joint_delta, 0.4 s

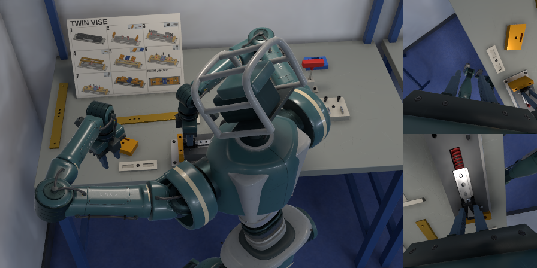R joints 97 23 -104 114 -88 76 -144, 358 -38 71, -1 1 -100, -82 58 1, 19. L joints 121 62 -112 122 -75 87 -111, 377 252 175, 1 -1 -100, 21 -98 1, 39. Torso joints 400. Base. Camera -560 648 1409, 51 -41 -75, -63 -77 -1

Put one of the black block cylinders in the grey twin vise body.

R489499492500486492504490 L501500500500500500500500 B500500500
